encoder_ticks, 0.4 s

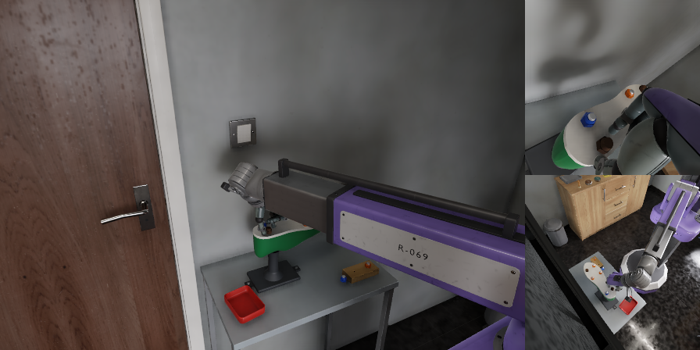R joints -19 86 152 -36 -83 88, 707 116 210, 0 1 -100, 42 -91 -1, 15, tips 15 24 122, 15 71 123, 6 36 87, -9 32 78, -18 32 70. Torso joints 694. Base. Camera -53 488 755, 83 -39 -41, -43 -90 -2
1831,3029,152,1635,1101,3046,15,15,24,122,15,71,123,6,36,87,-9,32,78,-18,32,70,694,0,0,2048

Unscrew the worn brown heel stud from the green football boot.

1842,3031,241,1716,803,3476,8,15,29,122,16,64,123,6,36,86,-9,31,77,-18,33,71,694,0,0,2048
